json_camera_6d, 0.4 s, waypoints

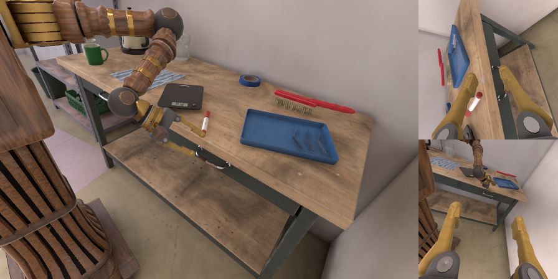R -378 69 160, 58 -20 79, 79 38 -48, 100. L -42 9 570, 78 47 42, -49 87 -7, 44. Camera 546, 8 -78 -61
{"right": {"position": [-0.378, 0.069, 0.160], "rotation": [0.210, -0.902, -0.377, 0.790, 0.384, -0.478], "gripper": 0.100}, "left": {"position": [-0.042, 0.009, 0.570], "rotation": [0.393, 0.151, -0.907, -0.488, 0.870, -0.066], "gripper": 0.044}}

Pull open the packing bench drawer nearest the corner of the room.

{"right": {"position": [-0.378, 0.069, 0.159], "rotation": [0.210, -0.902, -0.377, 0.790, 0.384, -0.479], "gripper": 0.100}, "left": {"position": [-0.049, 0.067, 0.640], "rotation": [0.439, 0.326, -0.837, -0.329, 0.926, 0.188], "gripper": 0.044}}
